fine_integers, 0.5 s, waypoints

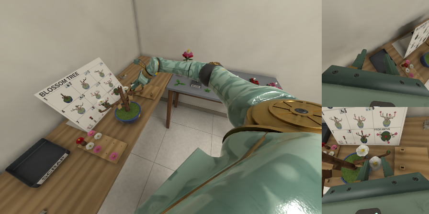R 685 -281 168, 50 52 -69, 72 -70 0, 33. L 614 429 341, 71 -19 -67, -26 -97 0, 50. Base. Head -40 48. Camera 142 -51 592, 51 -43 -75, -64 -77 0
68463,-28055,16801,-24276,-10282,-10347,3279,61398,42876,34107,27601,-3581,12167,5001,0,0,0,-6995,8419

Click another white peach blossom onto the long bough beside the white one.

68500,-27996,17074,-24277,-10283,-10349,4279,61396,42892,34100,27602,-3581,12166,5001,-6,6,-2,-6995,8419
